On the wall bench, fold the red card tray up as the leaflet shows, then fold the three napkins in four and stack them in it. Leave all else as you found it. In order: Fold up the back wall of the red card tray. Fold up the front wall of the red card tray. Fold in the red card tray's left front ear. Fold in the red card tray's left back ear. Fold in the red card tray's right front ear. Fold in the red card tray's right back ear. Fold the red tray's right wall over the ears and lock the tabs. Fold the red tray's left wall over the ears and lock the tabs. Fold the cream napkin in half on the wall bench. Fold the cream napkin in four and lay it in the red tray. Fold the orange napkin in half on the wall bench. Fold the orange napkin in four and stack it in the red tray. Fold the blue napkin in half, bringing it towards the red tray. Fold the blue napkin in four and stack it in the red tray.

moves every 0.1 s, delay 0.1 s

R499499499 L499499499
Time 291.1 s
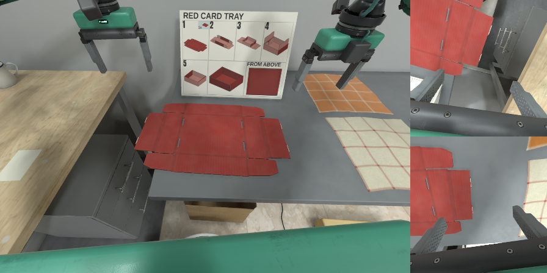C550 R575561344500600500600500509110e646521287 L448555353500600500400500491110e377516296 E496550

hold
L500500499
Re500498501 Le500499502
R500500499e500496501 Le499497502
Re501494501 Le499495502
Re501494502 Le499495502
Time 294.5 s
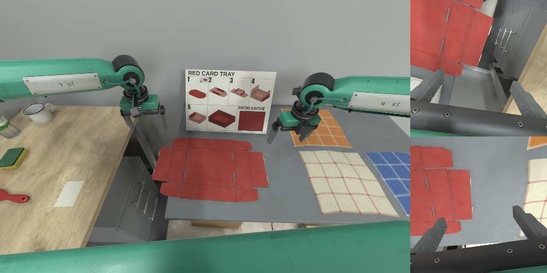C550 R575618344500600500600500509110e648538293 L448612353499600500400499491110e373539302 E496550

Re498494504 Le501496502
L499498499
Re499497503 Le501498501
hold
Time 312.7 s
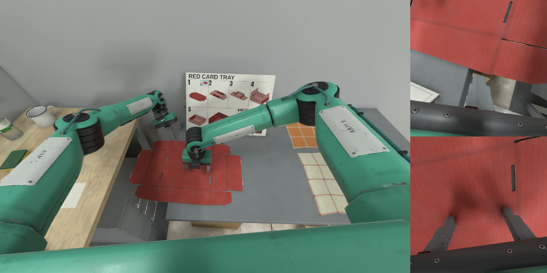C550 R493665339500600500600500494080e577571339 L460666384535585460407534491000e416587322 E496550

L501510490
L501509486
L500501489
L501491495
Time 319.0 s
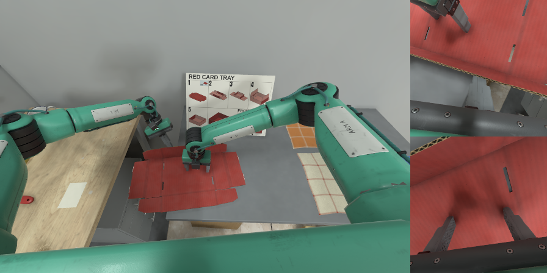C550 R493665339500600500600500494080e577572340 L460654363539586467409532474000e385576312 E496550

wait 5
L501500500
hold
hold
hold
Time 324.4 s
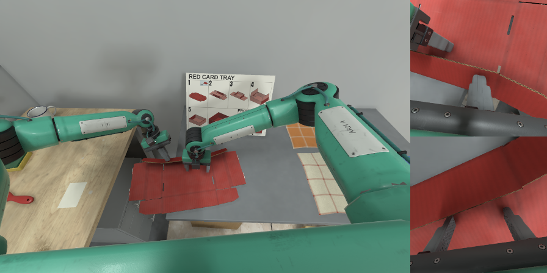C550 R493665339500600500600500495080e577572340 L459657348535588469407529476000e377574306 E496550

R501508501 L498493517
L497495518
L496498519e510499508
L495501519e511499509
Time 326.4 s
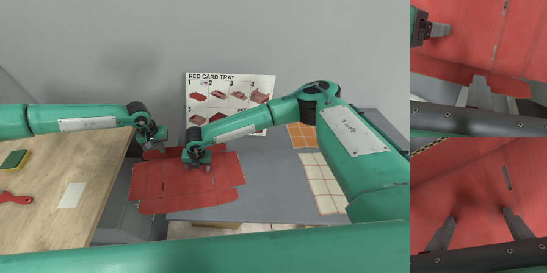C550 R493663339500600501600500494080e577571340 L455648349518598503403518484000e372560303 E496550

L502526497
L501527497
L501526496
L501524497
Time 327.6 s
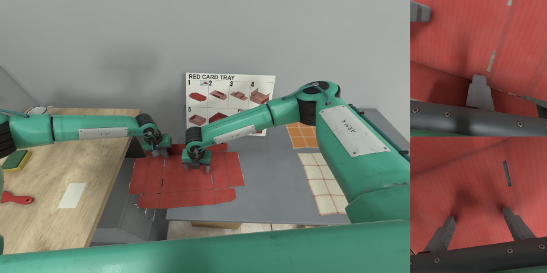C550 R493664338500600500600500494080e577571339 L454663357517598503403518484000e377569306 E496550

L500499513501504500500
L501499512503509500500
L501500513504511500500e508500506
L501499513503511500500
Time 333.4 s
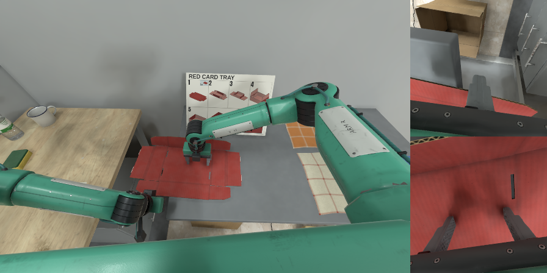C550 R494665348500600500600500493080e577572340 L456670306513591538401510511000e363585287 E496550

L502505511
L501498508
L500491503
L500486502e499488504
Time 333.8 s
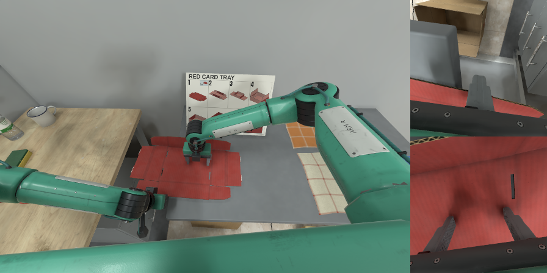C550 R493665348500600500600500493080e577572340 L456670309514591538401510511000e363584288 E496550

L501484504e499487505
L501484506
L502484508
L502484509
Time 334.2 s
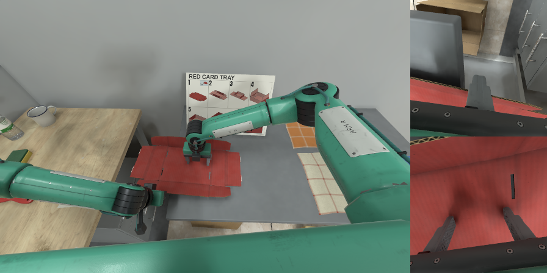C550 R494665348500600500600500492080e577572340 L456664311513592538401510511000e363580290 E496550

L503485511
L503487512
L504488514
L505490514
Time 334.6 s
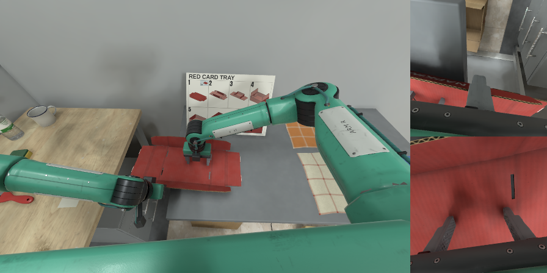C550 R494665348500600501600500492080e577572340 L456659315513592538401510511000e363576291 E496550

L507490514
L506492513
L505492513
L504494513
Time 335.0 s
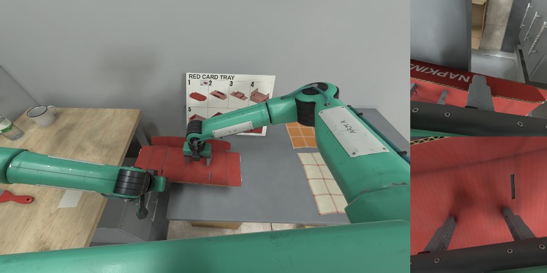C550 R494665348500600500600500492080e577572340 L458656319513592538401510511000e364574293 E496550

L503496514
L503499514
L503500514
L503502514
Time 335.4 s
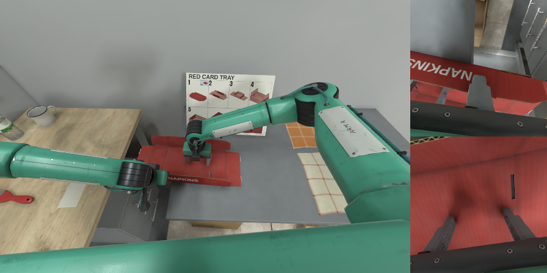C550 R493665348500600501600500492080e577572340 L459655325513592538401510511000e365572295 E496550

L502503514
L502504512500500500500
L502505511
L502506510
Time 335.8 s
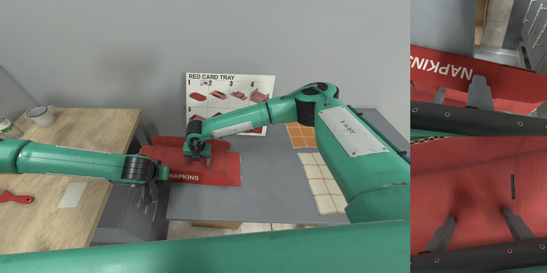C550 R493665348500600501600500492080e577572340 L459656329513592538401510511000e366572296 E496550

L502505508
L502503505
hold
hold
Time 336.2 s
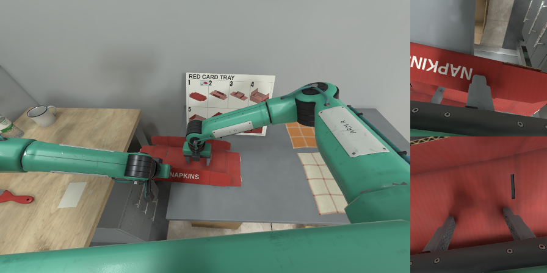C550 R494665348500600501600500492080e577572340 L459658331513592538401510511000e367573297 E496550

hold
L502502503
hold
L501498496e501497501
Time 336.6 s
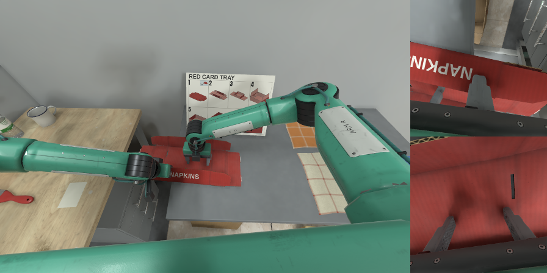C550 R494665348500600501600500492080e577572340 L459658332513592538401510511000e368573298 E496550

L500494487
L498493480
L494495476499501499500
L486501476497502495500
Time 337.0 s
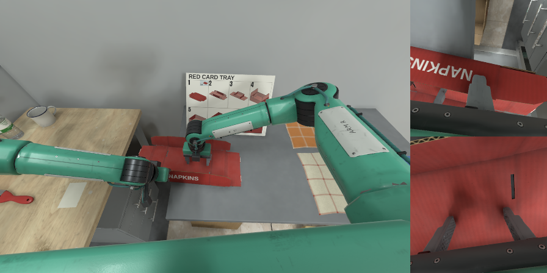C550 R493665348500600501600500492080e577572340 L458656324514592538401510512000e365572294 E496550

L478507478494504491500
L474508486494504490500
L474505495495503491500
L475504500496503493500
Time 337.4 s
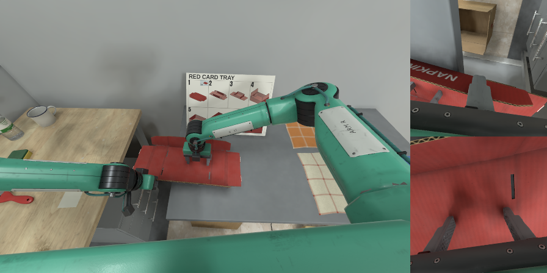C550 R494665348500600501600500492080e577572340 L450658318526591531404523515000e355570282 E496550

L476504501496503493500
L475504501496503493500
L476503502496502493500e489492476
L482500510e494497486
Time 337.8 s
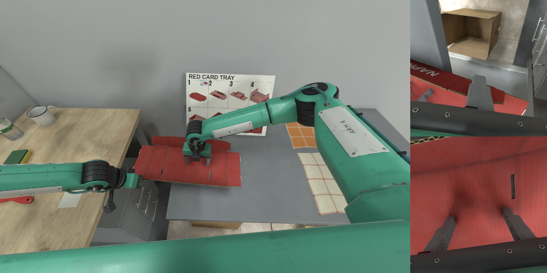C550 R494665348500600501600500492080e577572340 L438660319538589524408535517000e347564267 E496550

L489498518e500496501
L498496522
L504495522
L508494519
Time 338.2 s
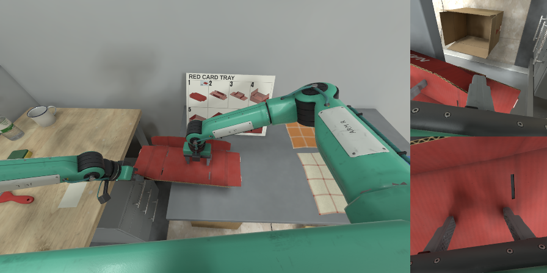C550 R494665348500600501600500492080e577572340 L435659326539589523408536517000e347563268 E496550

L512493518500500500500
L516494516
L519495513
L521496510
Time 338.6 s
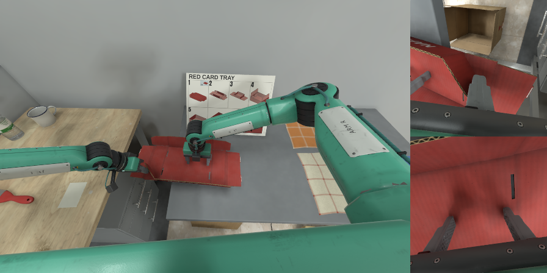C550 R494665348500600501600500492080e577572340 L441657334539589523408536517000e352562277 E496550

L522496509
L523496509
L524496510e516500524
L524497505
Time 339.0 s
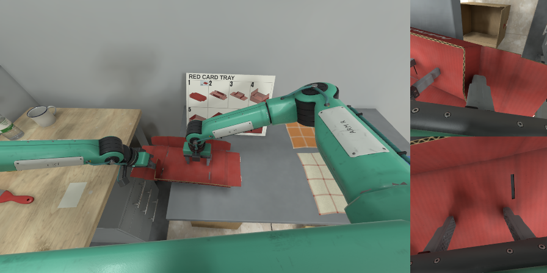C550 R494665348500600501600500492080e577572340 L449655337539589523408536517000e355563283 E496550

L523499500
L521501493
L518502489
L515502487
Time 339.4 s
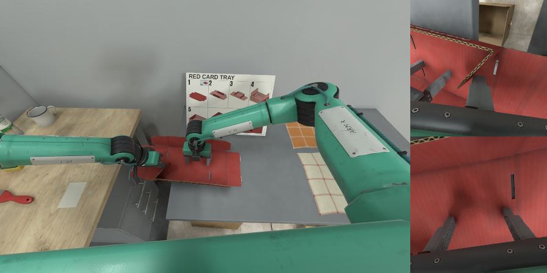C550 R493665348500600500600500492080e577572340 L458655336539589523408536517000e361565290 E496550

L513503487
L510503488
L508503488
L506502490
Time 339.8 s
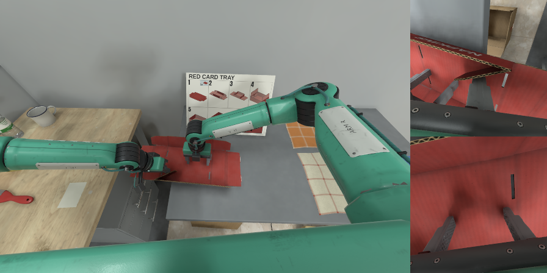C550 R493665348500600501600500492080e577572340 L462656332539589523408536517000e361568291 E496550

L505502492
L503501495
hold
hold
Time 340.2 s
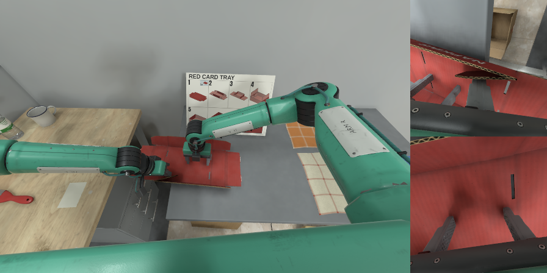C550 R493665348500600501600500492080e577572340 L464657329539589523408536517000e362570291 E496550

hold
L495494509
L489489517
L488490518496500500500
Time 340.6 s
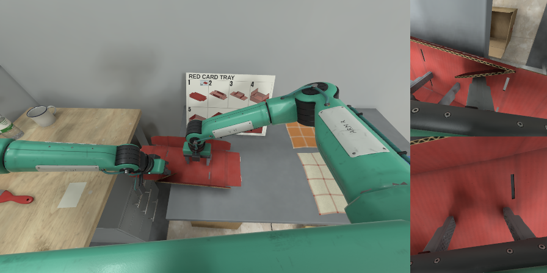C550 R493665348500600501600500492080e577572340 L461655332539589523408536517000e361567291 E496550

L490493513492500501500
L490493512490500501500e506481509
L489493511491500501500
L480491508
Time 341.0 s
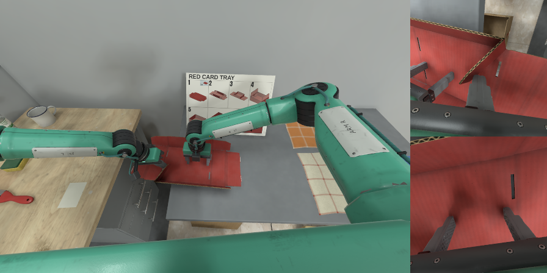C550 R493665348500600500600500492080e577572340 L456652338539591512408537513000e362560293 E496550

L472490506497500500500
L476490514496500500500
L486491525494500501500
L493492531493500501500
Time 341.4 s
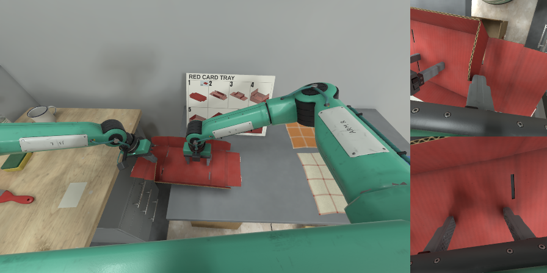C550 R494665348500600501600500492080e577572340 L447648344539592506408538510000e360558290 E496550

L494493532492500501500
L493493530492500501500
L493493530492500502500
L494496532492500502500e523501525
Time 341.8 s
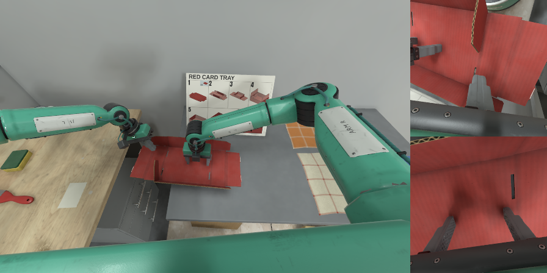C550 R494665348500600501600500492080e577572340 L443645357538593495408538506000e365559296 E496550

L495500533491500502500
L495502534491500503500
L495502534491500503500
L495502534491501503500
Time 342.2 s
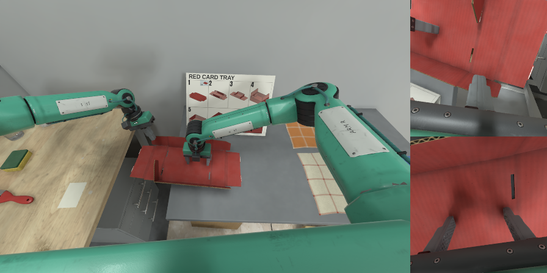C550 R493665348500600500600500492080e577572340 L441645371535592483407536501000e376561307 E496550

L495503532491501503500
L498509522495500502500
L501517511
L501521505
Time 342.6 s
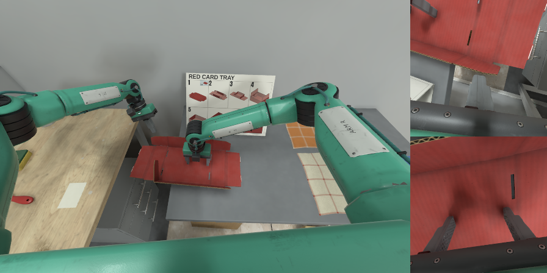C550 R493665348500600500600500492080e577572339 L439649381533591474406534499000e387566314 E496550

L500520504
L501512503
hold
L500499500
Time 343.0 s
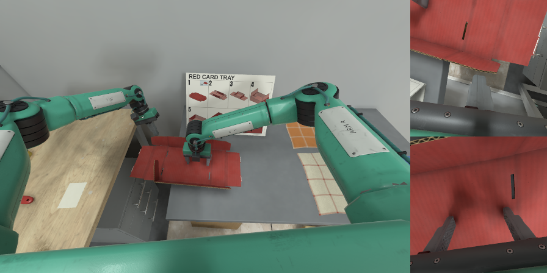C550 R493665348500600500600500492080e577572339 L440655382533591475406533499000e389570315 E496550

hold
hold
hold
L503509493
L505516485e497505497
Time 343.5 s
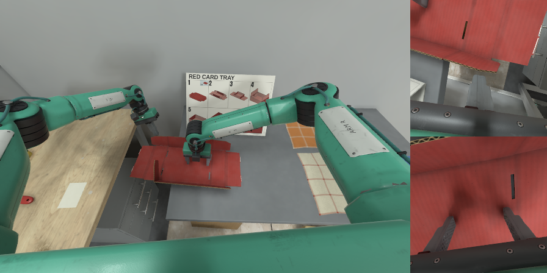C550 R493665348500600501600500492080e577572340 L440655382533591475406533499000e389570315 E496550

L500512480e491501495
L494501480
L494496479
L499496478
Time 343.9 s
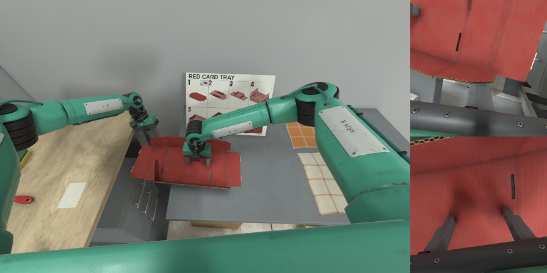C550 R493665348500600500600500492080e577572340 L439658374533591475406533499000e385569312 E496550

L505497478
L510497479
L514498481
L516500483500500499500
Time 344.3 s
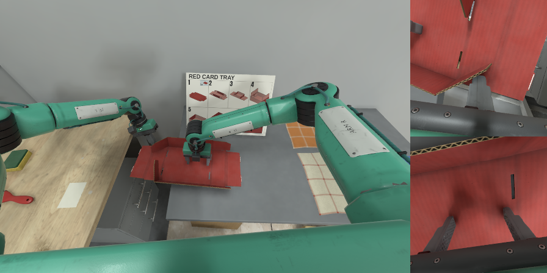C550 R493665348500600501600500492080e577572340 L442657365532591475406533499000e378567308 E496550

L519501484502500497500
L521501484504499494500e493501494
L521500484505499493500
L521500485505499494500
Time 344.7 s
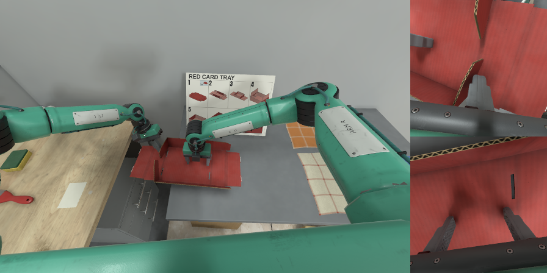C550 R493665348500600500600500492080e577572340 L450658358539590480408539500000e375567306 E496550

L522501491
L522501497
L521502503
L519502507
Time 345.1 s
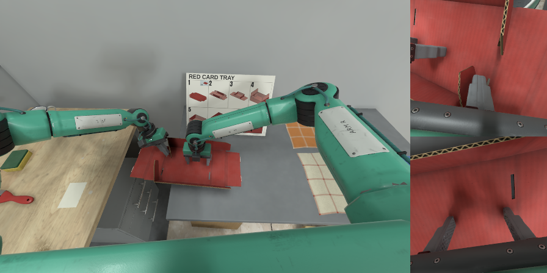C550 R493665348500600501600500492080e577572340 L458659356541590483409542500000e376568306 E496550

L516503509
L514503509
L512503509
L510502510
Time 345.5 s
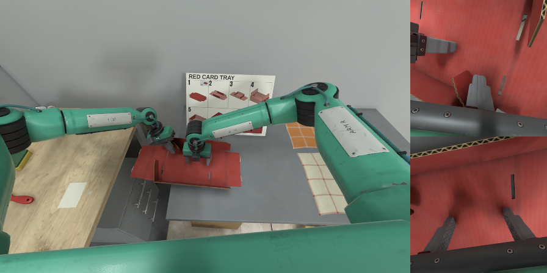C550 R493665348500600500600500492080e577572340 L464660361541589483409542500000e383570311 E496550

L509502510
L507502509
L505501505
hold
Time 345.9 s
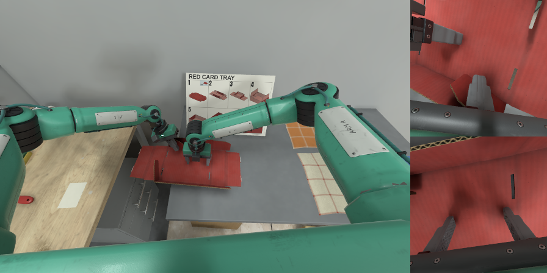C550 R493665348500600500600500492080e577572340 L467661364541589483409542500000e386572313 E496550

hold
L500500500
hold
L498499496e499497500
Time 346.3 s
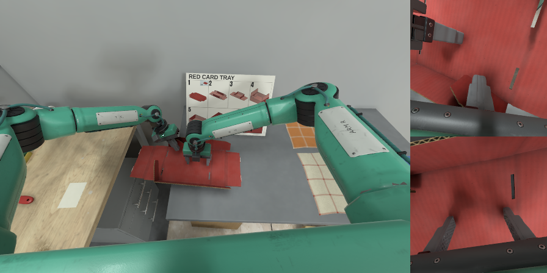C550 R493665348500600501600500492080e577572340 L467661364541589483409542500000e386572313 E496550

L493497489
L489495483
L486493479
L484492479
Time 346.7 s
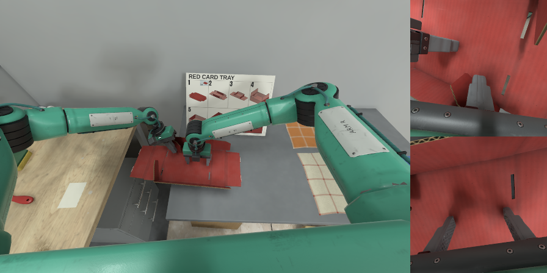C550 R493665348500600501600500492080e577572340 L463659358541590483409542500000e381569310 E496550

L482492481
L482494485501500501500
L484495491503500504500
R502502497 L487496496504501507500
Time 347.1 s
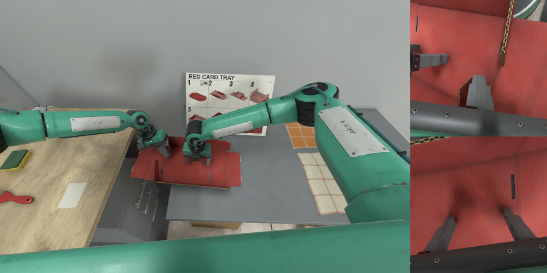C550 R493665348500600501600500492080e577572340 L457657352540590484409541501000e374566305 E496550

R503489495500499501500 L489497498505501508500e501484502
R505477491501499503488 L491498494504501507500
R509470486504500505500 L497499484
R512473480506500507480 L503501481501500503510
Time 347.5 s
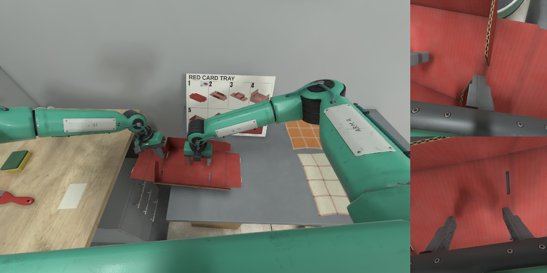C550 R495660345498600502600502493068e580570339 L452658349531595489405531504000e373561303 E496550

R513475480507499507500 L510502489502500504509
R513477480507499507488 L514503497503501506513
R513477481507499507500 L516503500503501507500
R511481476507499506485e521492494 L516502500503500507508
